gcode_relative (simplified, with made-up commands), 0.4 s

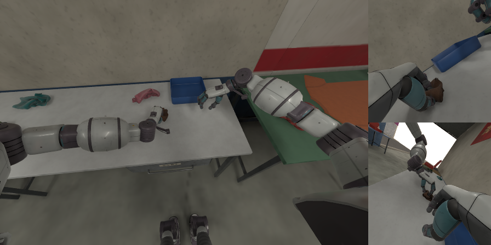R 667 -198 921, 2 25 -97, 10 96 25, 37, tips 22 29 153, 30 86 155, 6 87 154. L 682 102 829, 44 -4 -90, -90 7 -44, 15, tips 22 -44 154, 30 -77 155, 6 -81 155. Base. Head -6 54. Camera 155 -7 1486, 58 -6 -81, -10 -100 0

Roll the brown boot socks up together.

T1 G91 G1 X0.0 Y0.0 Z0.0 A0.0 B0.0 C0.0 S37.0
T2 G91 G1 X0.6 Y0.9 Z0.8 A0.0 B-0.1 C-0.2 S0.0
T2 M100 (thumb) 0.8 -11.8 -4.2
T2 M100 (index) 0.1 8.3 -2.3
T2 M100 (middle) 0.0 5.4 -2.2
